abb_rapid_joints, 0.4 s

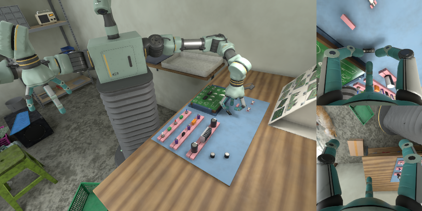R joints 111 58 -75 122 -119 144 103, 354 -281 318, 0 0 -100, 0 100 0, 142, tips 0 -82 147, 71 41 147, -71 41 147. L joints 50 82 -58 101 -128 101 8, 385 519 50, 0 0 -100, 93 37 0, 31, tips 0 24 133, 20 -11 133, -20 -11 132. Torso joints 335. Base. Camera 955 -1 624, -79 16 -59, 28 95 -12
T_ROB_R: MoveAbsJ [111.0,58.4,-75.1,121.8,-118.6,143.7,103.3], vmax, fine, tool0;
T_ROB_R: g_MoveTo 142.1;
T_ROB_R: Set_thumb [0.0,-81.8,146.7];
T_ROB_R: Set_index [70.7,40.8,146.7];
T_ROB_R: Set_middle [-70.7,40.8,146.7];
T_ROB_L: MoveAbsJ [50.3,81.6,-57.9,100.6,-127.8,100.9,8.3], vmax, fine, tool0;
T_ROB_L: g_MoveTo 30.7;
T_ROB_L: Set_thumb [0.0,23.6,132.6];
T_ROB_L: Set_index [20.3,-11.4,132.6];
T_ROB_L: Set_middle [-20.2,-11.4,132.2];
Set_torso [335.0];
Set_base [0.0,0.0,0.0];

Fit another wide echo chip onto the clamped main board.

T_ROB_L: MoveAbsJ [45.8,80.3,-58.9,99.0,-127.0,94.1,11.5], vmax, fine, tool0;
T_ROB_L: g_MoveTo 30.8;
T_ROB_L: Set_thumb [0.0,23.4,132.5];
T_ROB_L: Set_index [20.9,-11.6,132.8];
T_ROB_L: Set_middle [-20.2,-11.9,131.9];
Set_base [0.0,0.1,0.0];
